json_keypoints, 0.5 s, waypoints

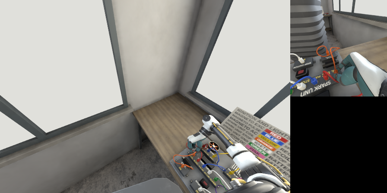R 253 -392 56, -56 22 -80, 37 93 0, 0, tips 15 37 124, 16 57 126, 7 45 63, -10 43 56, -22 42 51. Base. Camera 91 -26 737, 75 -20 -63, -25 -97 0
{"arm": {"points": [320.5, -419.3, 151.4, 249.3, -401.7, 55.9, 256.7, -383.2, 55.8], "thumb": [14.9, 36.6, 124.1], "index": [16.2, 56.6, 126.2], "middle": [6.7, 44.8, 62.7], "ring": [-10.4, 43.3, 56.1], "little": [-22.2, 41.6, 51.0]}, "base": [0.0, 0.0, 0.000]}

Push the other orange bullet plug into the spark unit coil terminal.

{"arm": {"points": [320.8, -419.8, 153.7, 249.6, -402.7, 58.1, 257.1, -384.0, 58.0], "thumb": [18.3, 61.6, 114.1], "index": [20.7, 29.8, 114.3], "middle": [6.7, 44.9, 62.7], "ring": [-10.8, 42.7, 55.6], "little": [-21.2, 41.1, 51.5]}, "base": [0.1, 0.0, 0.000]}
